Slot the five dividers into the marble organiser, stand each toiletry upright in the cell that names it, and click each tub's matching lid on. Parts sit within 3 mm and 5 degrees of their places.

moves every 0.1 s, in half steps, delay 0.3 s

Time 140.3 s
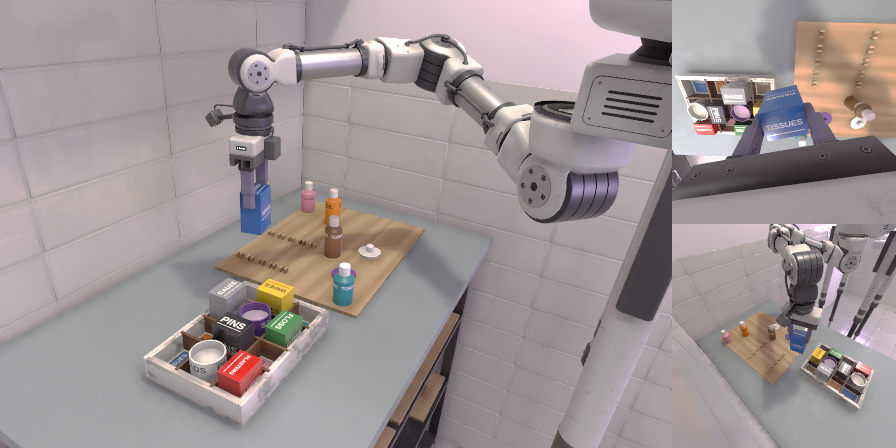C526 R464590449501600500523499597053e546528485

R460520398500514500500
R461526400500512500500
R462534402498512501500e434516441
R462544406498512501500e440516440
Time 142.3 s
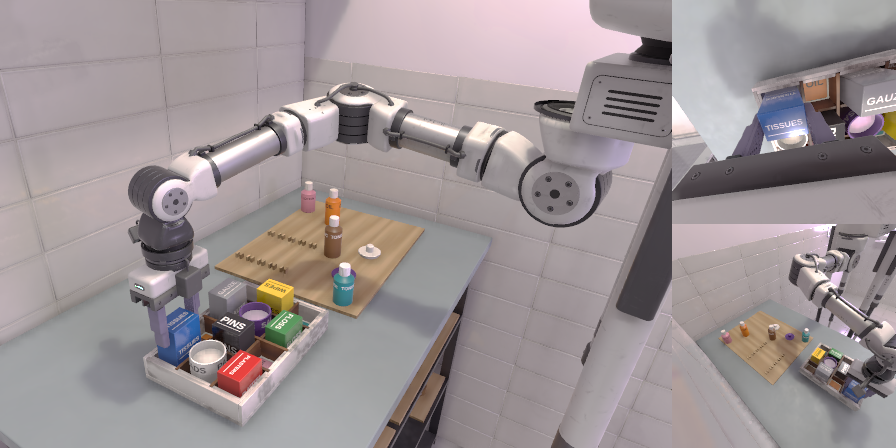C526 R443624397501600501546499589053e507547456

hold
hold
R500502500500500500511
hold
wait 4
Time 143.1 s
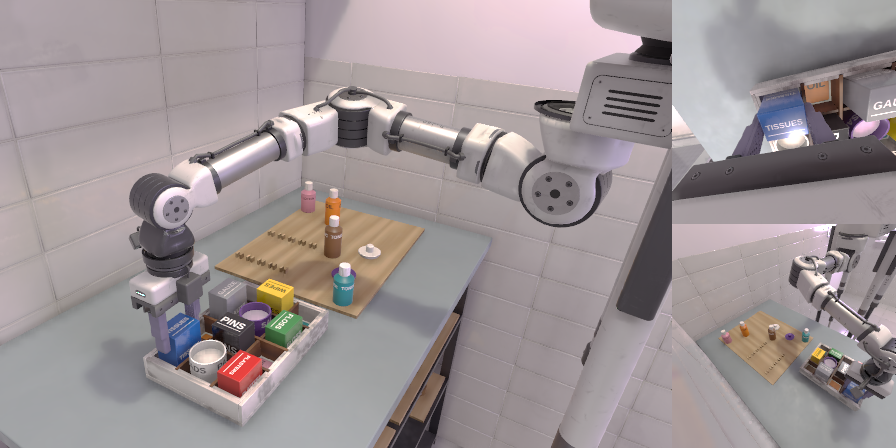C526 R443626397501600501546499589053e507549456

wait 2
R500468500e503480501
R502438503e511462507
R513416518e520454519
R526414538e534454536
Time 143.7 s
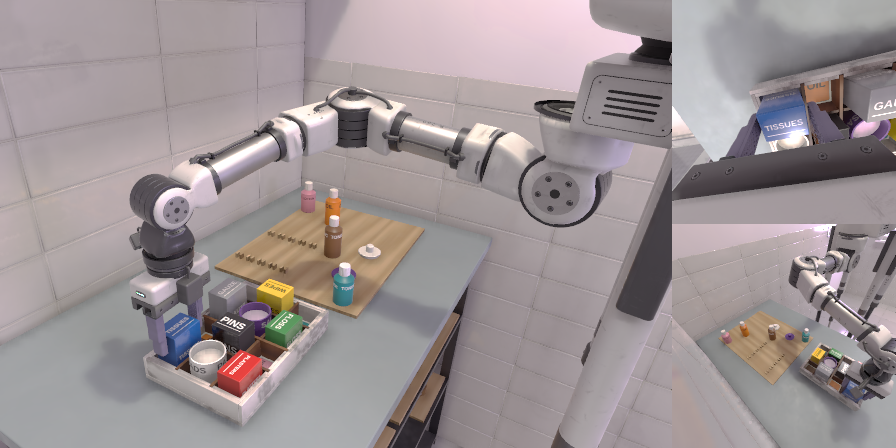C526 R443626397501600501546499589064e507549456

R538426561e551454553
R550446580e566464566
R556464590e576474572
R557476592e581480569
